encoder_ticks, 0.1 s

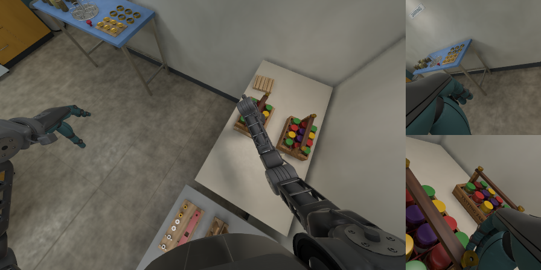R joints 19 13 -11 75 -19 -105 108, 511 -381 954, 1 1 -100, -27 -96 -1, 20, tips 14 29 125, 23 64 125, 6 62 125, -10 43 56. L joints 8 62 8 130 56 -89 31, 461 364 1290, 0 0 -100, -100 0 0, 96, tips 15 12 123, 21 -106 124, 4 -106 125, -13 -107 122. Torso joints 585. Base. Camera 213 -9 1721, 33 -6 -94, -18 -98 0
2268,2194,1920,2898,1835,856,3276,20,14,29,125,23,64,125,6,62,125,-10,43,56,2140,2748,2143,3525,2688,1033,2397,96,15,12,123,21,-106,124,4,-106,125,-13,-107,122,585,0,0,2048

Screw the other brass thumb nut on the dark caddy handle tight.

2241,2220,1898,2940,1850,895,3206,25,14,25,125,23,67,125,7,66,125,-10,43,56,2140,2748,2143,3526,2688,1033,2397,96,15,12,123,21,-106,124,4,-106,125,-13,-107,122,585,0,0,2048
